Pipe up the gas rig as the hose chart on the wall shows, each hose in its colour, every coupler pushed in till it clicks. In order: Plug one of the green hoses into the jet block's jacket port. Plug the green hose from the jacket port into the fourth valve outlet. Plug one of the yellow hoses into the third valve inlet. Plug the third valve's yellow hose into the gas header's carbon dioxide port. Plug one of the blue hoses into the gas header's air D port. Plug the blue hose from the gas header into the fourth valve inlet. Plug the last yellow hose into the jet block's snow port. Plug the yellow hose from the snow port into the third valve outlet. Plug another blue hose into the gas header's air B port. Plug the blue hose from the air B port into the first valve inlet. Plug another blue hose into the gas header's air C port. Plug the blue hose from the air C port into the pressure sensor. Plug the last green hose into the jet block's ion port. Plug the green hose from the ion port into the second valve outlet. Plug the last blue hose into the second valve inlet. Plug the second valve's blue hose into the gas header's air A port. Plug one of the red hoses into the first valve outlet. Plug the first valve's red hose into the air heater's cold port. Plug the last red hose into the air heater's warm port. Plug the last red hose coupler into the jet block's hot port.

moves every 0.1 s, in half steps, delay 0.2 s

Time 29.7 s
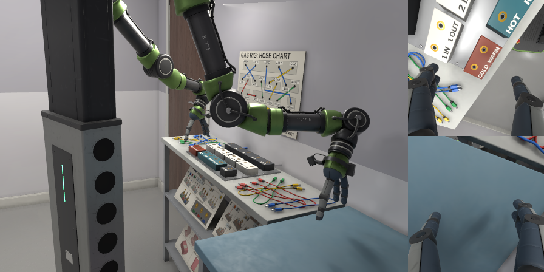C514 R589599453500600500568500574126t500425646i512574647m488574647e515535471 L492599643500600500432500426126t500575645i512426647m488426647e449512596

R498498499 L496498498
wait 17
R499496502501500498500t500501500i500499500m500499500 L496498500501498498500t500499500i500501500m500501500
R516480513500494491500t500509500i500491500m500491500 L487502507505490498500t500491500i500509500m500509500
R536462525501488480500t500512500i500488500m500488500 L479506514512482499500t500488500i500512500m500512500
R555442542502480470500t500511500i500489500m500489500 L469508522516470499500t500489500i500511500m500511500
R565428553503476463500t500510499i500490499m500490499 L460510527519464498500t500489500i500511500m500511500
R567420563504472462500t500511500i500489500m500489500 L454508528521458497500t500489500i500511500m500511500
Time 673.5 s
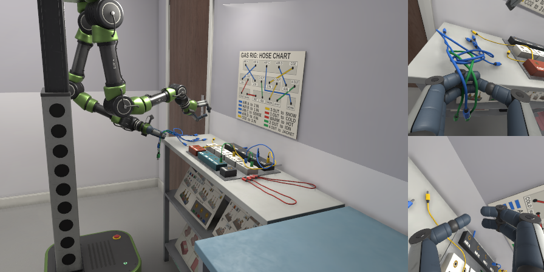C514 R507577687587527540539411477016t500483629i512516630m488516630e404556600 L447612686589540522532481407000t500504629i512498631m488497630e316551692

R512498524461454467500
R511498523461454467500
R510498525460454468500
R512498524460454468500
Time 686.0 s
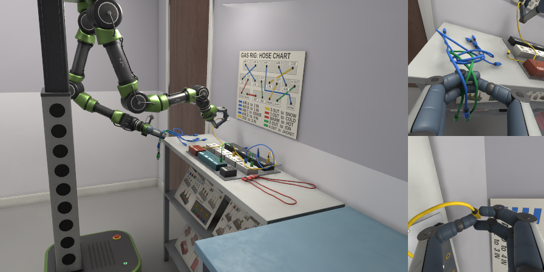C514 R530584676579541547539409513000t500492628i512513631m488502628e420552606 L447612686589540522532481407000t500504629i512498631m488497630e316551692

R514480420541550525500
R513484412541550525500
R512488405541550525500
R510490397543548526500
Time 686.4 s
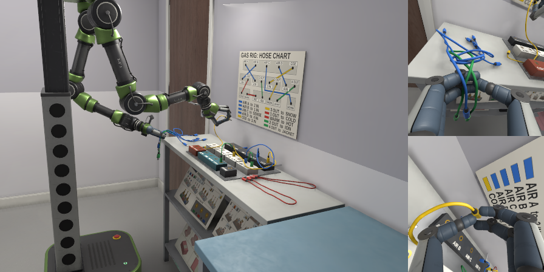C514 R533580662584545530552418476000t500492629i512513631m488502628e419554602 L447612686589540522532481407000t500504629i512498631m488497630e316551692

R508492392543548526500
R502496386545546527500
R495500383545546525500
R486502378545544525500
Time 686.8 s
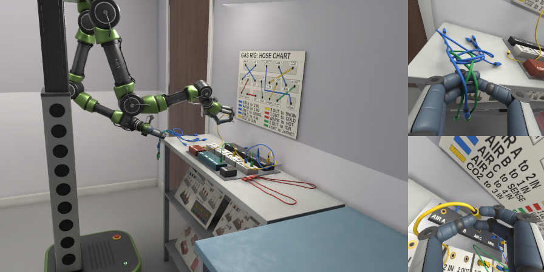C514 R535579645584552518552436443000t500492629i512513631m488502628e417555597 L447612686589540522532481407000t500504629i512498631m488497630e316551692

R473506376547544526500
R457508377547542526500
R440514380546540524500
R425516388543536522500
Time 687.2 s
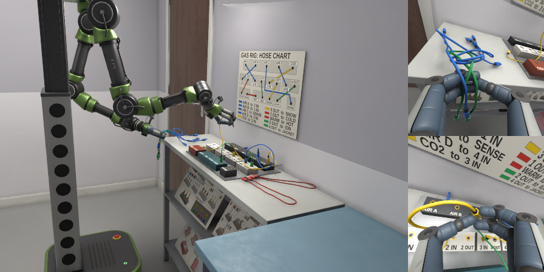C514 R534580627580559513544458420000t500492629i512513631m488502628e413556593 L447612686589540522532481407000t500504629i512498631m488497630e316551692

R411522396539530520500t500507496i500486490m500497498
R405528404537528519500t500509495i500484489m500496497
R403538412538526517500t500510494i500483488m500495497
R410558421538524517500t500512493i500482487m500494496
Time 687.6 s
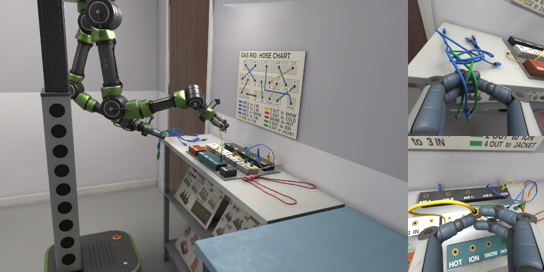C514 R523583608574567513529486405000t500492629i512513631m488502628e402557590 L447612686589540522532481407000t500504629i512498631m488497630e316551692

R423576431537522516500t500513491i500480485m500493495
R450580452529518513500t500513491m500493495
R474572471522514509500t500513492m500494496
R491548487t500509496i500482487m500497498
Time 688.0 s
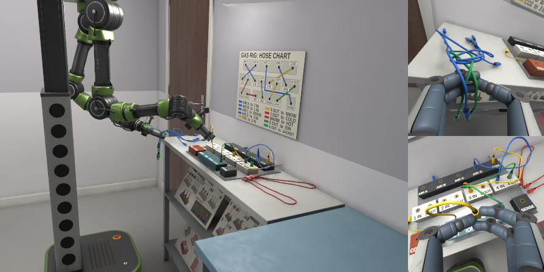C514 R508591595569571518516509402000t500493628i512513631m488500627e390557592 L447612686589540522532481407000t500504629i512498631m488497630e316551692

R498526495t500505499i500484490m500499500
Rt500503500i500485490m500501500
Rt500504499
hold
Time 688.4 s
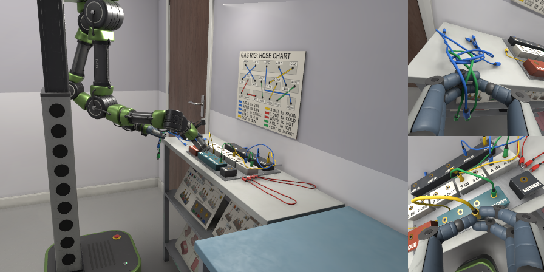C514 R505601591567571521509520402000t500492629i512513631m488500627e389557593 L447612686589540522532481407000t500504629i512498631m488497630e316551692

hold
hold
hold
R497500501
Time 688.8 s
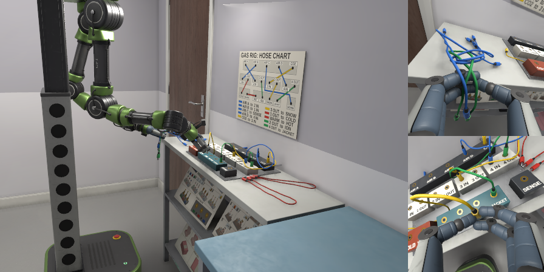C514 R505601591567571521509520402000t500492630i512513631m488501627e389557593 L447612686589540522532481407000t500504629i512498631m488497630e316551692

hold
hold
R497498501
R499498502
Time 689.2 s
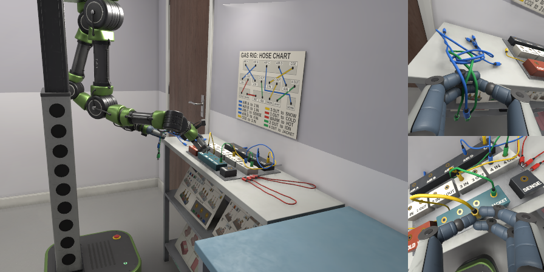C514 R505601591567571521509520402000t500492630i512513631m488501627e389557593 L447612686589540522532481407000t500504629i512498631m488497630e316551692

R515502505502500501500
R530506511
R545512514502502501500
R547518517
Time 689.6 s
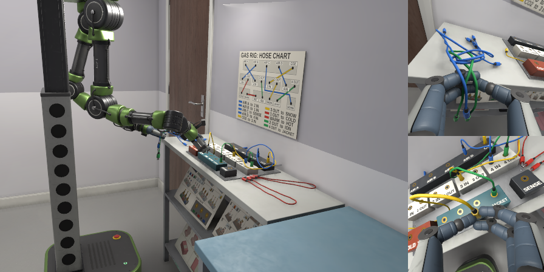C514 R506601592567571521509520402000t500492630i512513631m488501627e390557592 L447612686589540522532481407000t500504629i512498631m488497630e316551692

R540522514502502501500
R528524512501502503500
R514522507
R506518505
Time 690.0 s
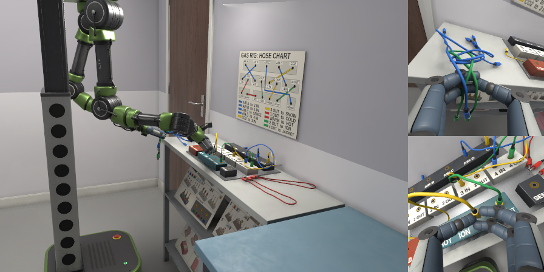C514 R513604594566572521508521402000t500492630i512513631m488501627e395557591 L447612686589540522532481407000t500504629i512498631m488497630e316551692

R502514505
R501510503
R499508502
R496506500
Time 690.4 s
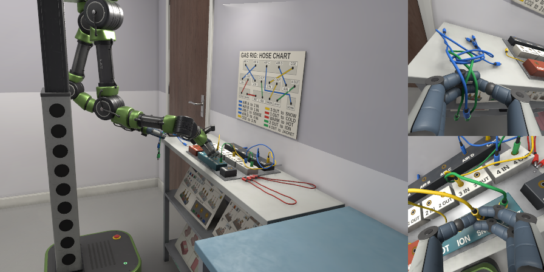C514 R515608595566572521508521402000t500492630i512513631m488501627e398557590 L447612686589540522532481407000t500504629i512498631m488497630e316551692

R494506499
R492504498
R492504498t500506497i500488492m500499500
Rt500509493i500498502m500496499
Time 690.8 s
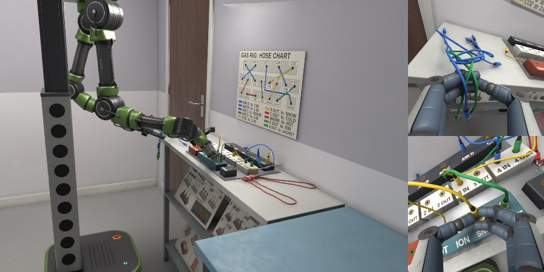C514 R515609595566572521508521402000t500492630i512508628m488502627e397557590 L447612686589540522532481407000t500504629i512498631m488497630e316551692

Rt500511492i500497502m500495498
Rt500513490i500495500m500493497
Rt500513490i500493497m500492496
Rt500514489i500492496m500490495
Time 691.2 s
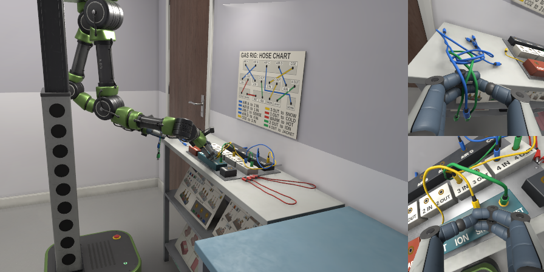C514 R514610595566572521508521402000t500496628i512503627m488502628e397557590 L447612686589540522532481407000t500504629i512498631m488497630e316551692

Ri500492496
Rt500510493i500495498m500493497
Rt500505496i500498500m500497499
Rt500502498i500501502m500500501
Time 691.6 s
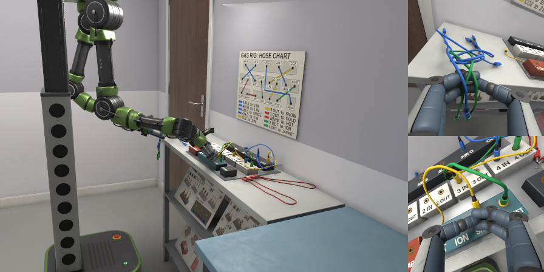C514 R514610595566572521507521402000t500498627i512502627m488500627e397557590 L447612686589540522532481407000t500504629i512498631m488497630e316551692

Rt500499500i500503503m500502502
Rt500498500i500504503m500503502
hold
hold
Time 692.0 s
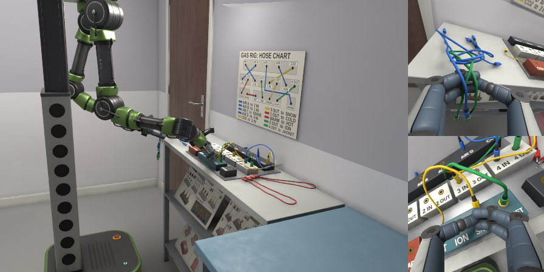C514 R514610595566572521507521402000t500496628i512503628m488502629e397557590 L447612686589540522532481407000t500504629i512498631m488497630e316551692

hold
hold
Ri500499500
hold
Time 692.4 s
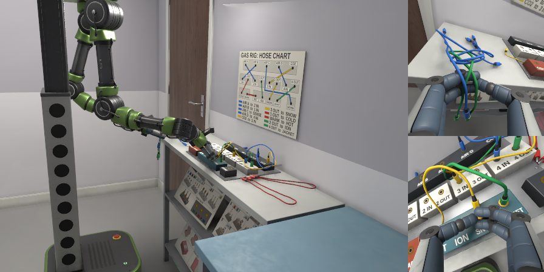C514 R514610595566572521507521402000t500494628i512506630m488503630e397557590 L447612686589540522532481407000t500504629i512498631m488497630e316551692

Rt500501500
hold
hold
Rt500501499
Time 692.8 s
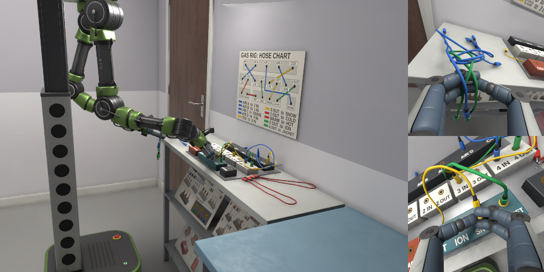C514 R514610595566572521507521402000t500494629i512505630m488504630e397557590 L447612686589540522532481407000t500504629i512498631m488497630e316551692

Rm500499500
hold
Rt500501499
hold
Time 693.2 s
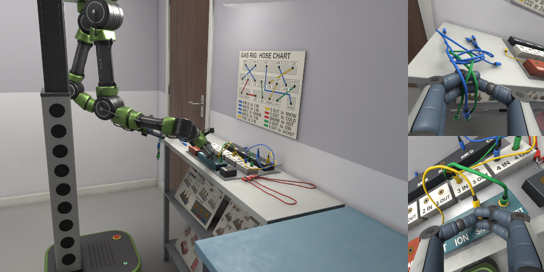C514 R514610595566572521507521402000t500495628i512505630m488504630e397557590 L447612686589540522532481407000t500504629i512498631m488497630e316551692

hold
hold
Rt500502500
hold
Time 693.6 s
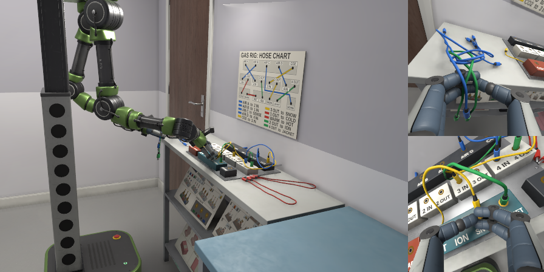C514 R514610595566572521507521402000t500495628i512505630m488503630e397557590 L447612686589540522532481407000t500504629i512498631m488497630e316551692

Rm500499500
hold
Rm500499500
hold
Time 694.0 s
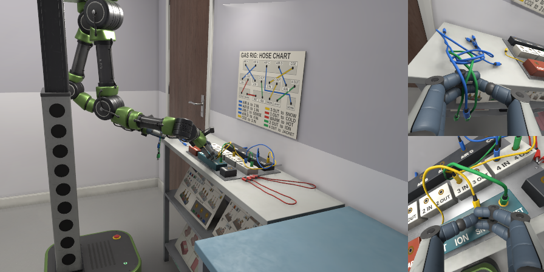C514 R514610595566572521507521402000t500495629i512505630m488503630e397557590 L447612686589540522532481407000t500504629i512498631m488497630e316551692

hold
hold
hold
hold
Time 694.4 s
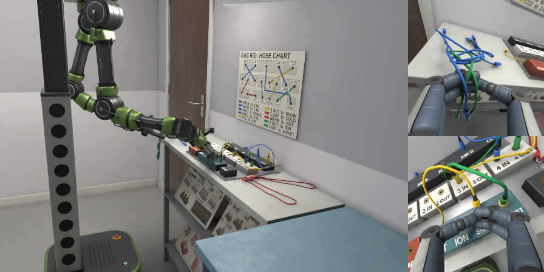C514 R514610595566572521507521402000t500495629i512505630m488503630e397557590 L447612686589540522532481407000t500504629i512498631m488497630e316551692

hold
hold
hold
hold
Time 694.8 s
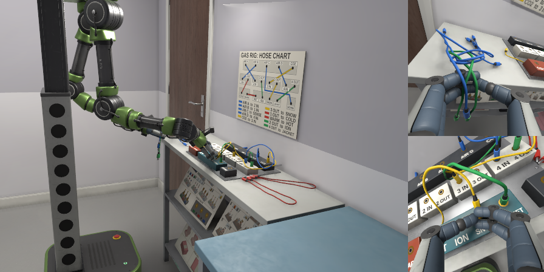C514 R514610595566572521507521402000t500495629i512505630m488503630e397557590 L447612686589540522532481407000t500504629i512498631m488497630e316551692

hold
hold
hold
hold
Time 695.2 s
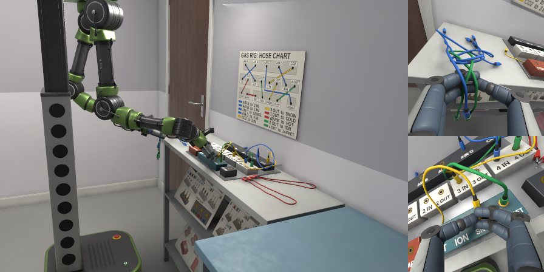C514 R514610595566572521507521402000t500495629i512505630m488503630e397557590 L447612686589540522532481407000t500504629i512498631m488497630e316551692

hold
hold
hold
hold
